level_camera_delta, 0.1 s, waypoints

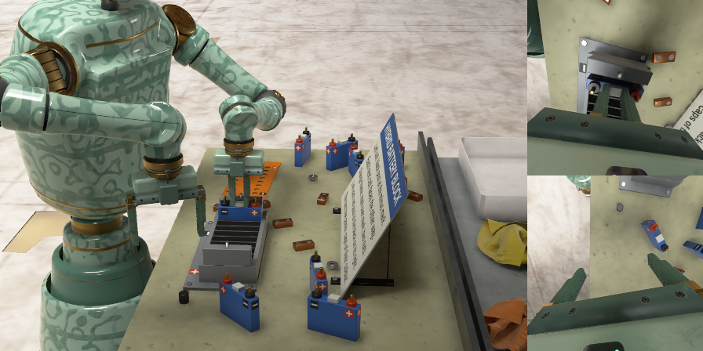R -186 667 1359, 0 100 1, 96 0 27, 110. L -69 779 1753, -1 100 0, 100 1 -9, 19. Base. Camera 875, -1 38 93, 100 2 0

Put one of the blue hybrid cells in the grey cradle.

R500500500 L500503500500499499481 B500500500
